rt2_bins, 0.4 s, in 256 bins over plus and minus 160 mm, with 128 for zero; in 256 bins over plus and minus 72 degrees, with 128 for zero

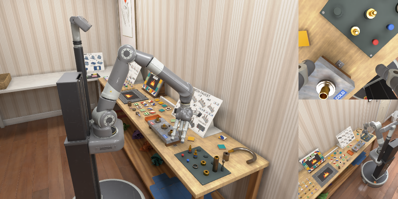R 539 -43 135, -1 -2 -100, -57 -82 2, 105, tips 0 -70 176, 30 124 157, 0 58 178, -30 125 157. Base. Camera 159 -1099 822, 14 91 -39, 99 -16 -1

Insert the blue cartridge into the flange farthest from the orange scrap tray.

0 150 86 118 126 129 128 130 128 137 128 128 128 128 128 116 128 128 128 128 128 128 128
